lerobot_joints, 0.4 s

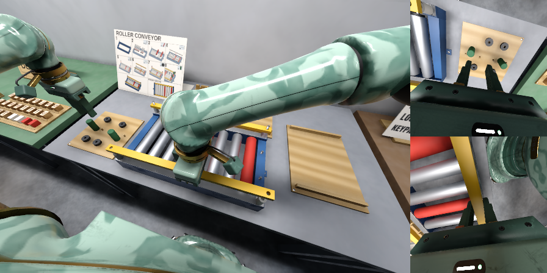R joints 119 -7 -102 108 130 -88 47, 312 84 118, 0 -3 -100, -100 0 0, 21. L joints 88 92 -69 105 133 -120 54, 396 515 155, 0 0 -100, 1 100 0, 33. Torso joints 250. Base. Head 17 52. Camera 176 23 470, 59 18 -78, 30 -95 0
{"right_j1.pos": 119.5, "right_j2.pos": -6.8, "right_j3.pos": -101.5, "right_j4.pos": 108.4, "right_j5.pos": 129.6, "right_j6.pos": -87.7, "right_j7.pos": 46.9, "right_grip.pos": 19, "left_j1.pos": 88.3, "left_j2.pos": 91.6, "left_j3.pos": -69.3, "left_j4.pos": 105.0, "left_j5.pos": 133.4, "left_j6.pos": -120.3, "left_j7.pos": 54.4, "left_grip.pos": 30, "t1.pos": 250.4, "forward.pos": 0.0, "left.pos": 0.0, "turn_left.pos": 0.0, "pan.pos": 17.3, "tilt.pos": 51.7}

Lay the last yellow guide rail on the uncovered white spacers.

{"right_j1.pos": 118.8, "right_j2.pos": -7.2, "right_j3.pos": -102.2, "right_j4.pos": 108.2, "right_j5.pos": 128.6, "right_j6.pos": -87.2, "right_j7.pos": 47.1, "right_grip.pos": 0, "left_j1.pos": 88.3, "left_j2.pos": 91.6, "left_j3.pos": -69.3, "left_j4.pos": 105.0, "left_j5.pos": 133.4, "left_j6.pos": -120.3, "left_j7.pos": 54.3, "left_grip.pos": 30, "t1.pos": 250.4, "forward.pos": -0.1, "left.pos": 0.0, "turn_left.pos": 0.0, "pan.pos": 17.2, "tilt.pos": 51.7}
